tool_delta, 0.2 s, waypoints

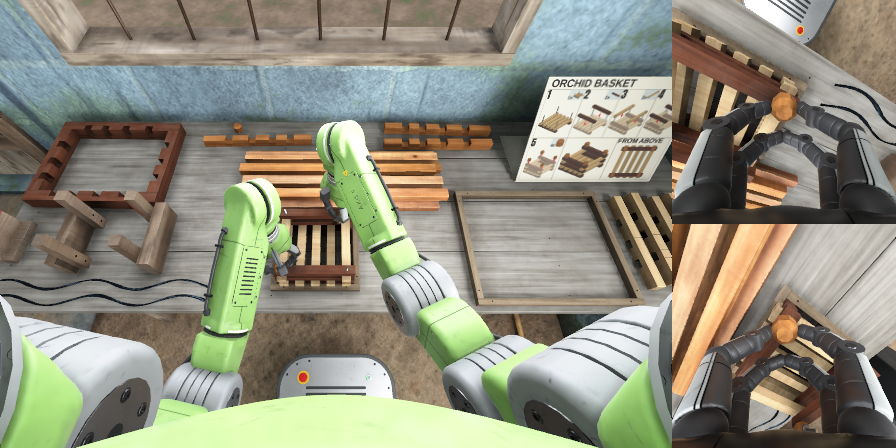R 11 702 409, 0 100 0, 61 0 -80, 23, tips 18 -18 147, 18 21 147, -18 5 142, -18 -5 142. L -141 703 274, 0 100 0, -89 -1 -45, 23, tips 18 19 146, 18 -20 146, -18 -6 141, -18 5 141. Base. Head 0 62. Camera 1614, 0 88 47, 100 0 0

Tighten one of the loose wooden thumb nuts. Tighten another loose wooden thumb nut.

R501492502500500555486t501522490i500468485m500484491r500516491 L502491502501500555485t500473488i500537481m500520489r500480489 B500501500 E500495
